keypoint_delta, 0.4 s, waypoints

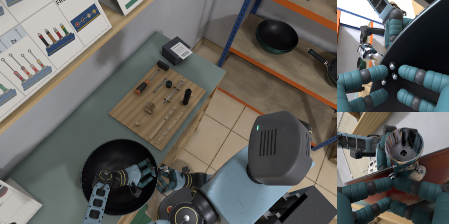R 30 1027 218, -95 -32 -5, -15 32 94, 0, tips 19 -7 109, 19 9 109, -19 4 110, -19 -8 117. L 26 1015 244, 83 48 29, -33 83 -44, 12, tips 19 14 109, 19 -14 109, -19 -14 109, -19 14 109. Base. Camera 1090, 8 88 46, 100 -9 0

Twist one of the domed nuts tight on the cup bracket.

R500500500499500500499500500t500503499i500496498m500498499r500502499 L499502509511497428487544472i500500501m500500500r500500500 B500500500
